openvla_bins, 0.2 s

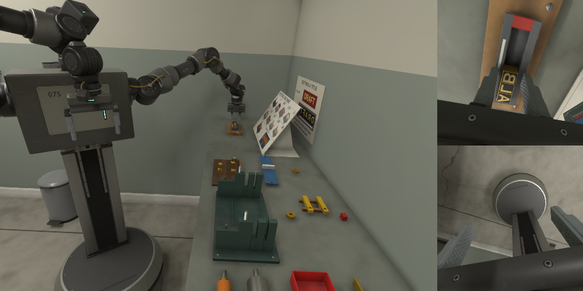R -377 -39 701, -4 91 41, -85 18 -50, 110. L 108 -153 1482, -4 91 41, 100 5 -1, 33. Base. Camera 517, 4 -91 -41

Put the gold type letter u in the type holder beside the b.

128 128 128 128 128 128 255 127 116 110 128 126 127 77 128 128 128
